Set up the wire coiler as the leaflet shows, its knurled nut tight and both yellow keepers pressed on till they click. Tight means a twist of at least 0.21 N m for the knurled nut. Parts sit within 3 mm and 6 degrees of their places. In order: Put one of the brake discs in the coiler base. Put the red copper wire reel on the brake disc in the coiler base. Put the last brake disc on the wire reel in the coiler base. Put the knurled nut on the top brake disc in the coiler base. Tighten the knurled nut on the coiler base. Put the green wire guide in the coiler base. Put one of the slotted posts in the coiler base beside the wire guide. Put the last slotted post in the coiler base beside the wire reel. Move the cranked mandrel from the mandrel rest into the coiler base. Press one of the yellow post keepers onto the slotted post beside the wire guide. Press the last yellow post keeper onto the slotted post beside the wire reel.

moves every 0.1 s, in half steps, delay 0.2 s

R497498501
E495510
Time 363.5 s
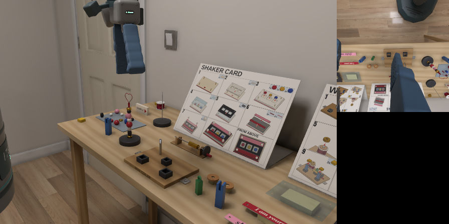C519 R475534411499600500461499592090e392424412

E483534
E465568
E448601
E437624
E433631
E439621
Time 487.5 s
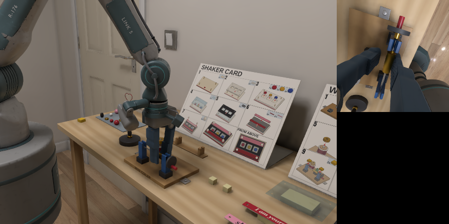C519 R493601429500600500424500435026e436460432

R495422514500502500500
R493426547502510504500
R492446581505520507500
R492460603506526508500
R491464607508526506500
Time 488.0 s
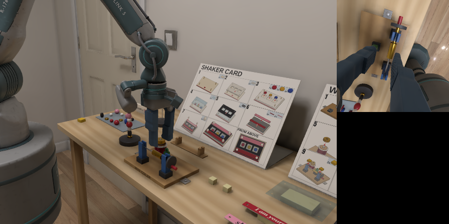C519 R492586437498600502420500440035e426453435

R490464607508526506500
R488464608509526505500
R490464609511526506500
R489466608511526505500
R490472609511526505500
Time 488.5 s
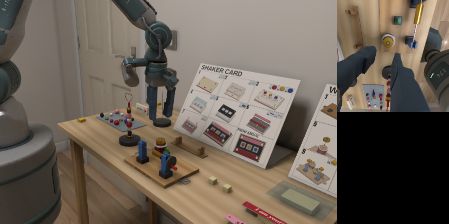C519 R490576465495600508408499460035e421452444

R490478612511526504500
R491484613511526504500
R490488613512526503500
R492492613512528503500
R491496612512528502500
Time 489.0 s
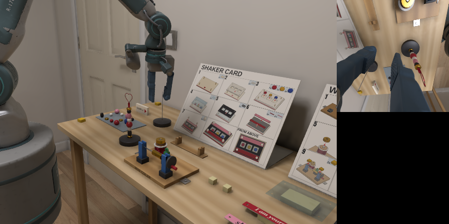C519 R488571490494598516402498480035e420453452

R493498614514526502500
R491500614514526503500
R492498612512528502500
R493498612512528500500
R493498611512526499500
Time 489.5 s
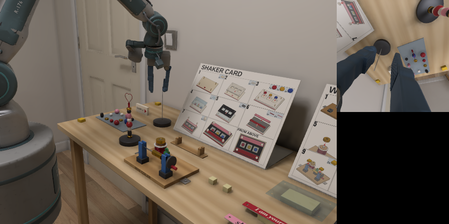C519 R487571522498596527400496506035e422456462

R493498612512526498500
R493500611512528500500
R493500611514528499500
R494506609514526498500
R494514607511526496500
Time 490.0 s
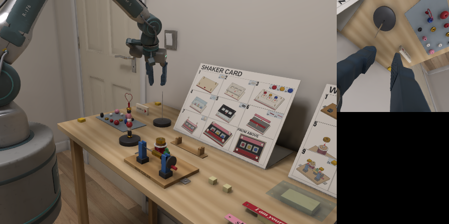C519 R486571548505594533404496527035e422460473

R495526603512524497500
R495534598512524496500
R497546589510522497500
R495554586510520496500
R494560579509520496500
